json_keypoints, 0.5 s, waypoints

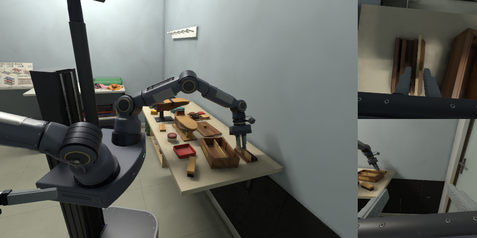R 175 -480 1091, 91 42 -7, 42 -89 16, 110. L 679 202 868, 18 -36 -92, -90 -44 0, 22. Base. Camera 418 -653 1358, -10 92 -38, 99 12 5
{"right": {"points": [66.2, -530.2, 1099.5, 147.6, -422.3, 1080.7, 202.4, -538.3, 1101.5]}, "left": {"points": [657.8, 245.4, 977.7, 660.6, 192.8, 867.8, 698.4, 211.5, 867.9]}, "base": [0.0, 0.0, 0.000]}

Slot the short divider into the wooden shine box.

{"right": {"points": [65.6, -530.8, 1099.3, 147.1, -422.9, 1080.5, 201.8, -538.9, 1101.4]}, "left": {"points": [658.8, 241.5, 970.5, 671.8, 194.2, 860.5, 689.9, 203.3, 860.6]}, "base": [0.1, -0.3, 0.000]}
